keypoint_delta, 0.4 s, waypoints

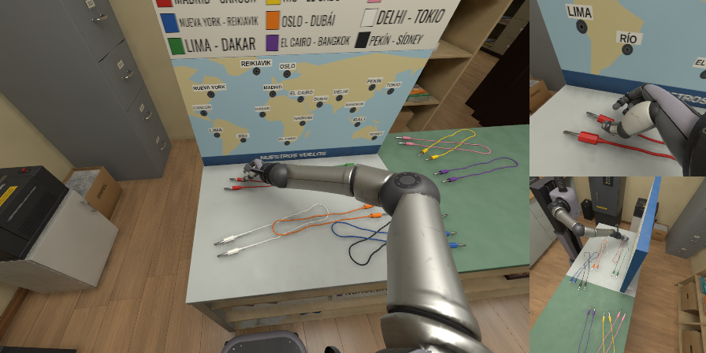R -71 551 491, -69 72 7, 10 0 99, 15, tips 12 20 104, 13 59 105, 5 36 62, -8 34 56. Base. Head -6 49. Camera 590, 0 75 66, 100 0 0

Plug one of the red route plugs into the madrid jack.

R494527504501500504499500494t501504499i500496499m500500500r500500500 B500500500
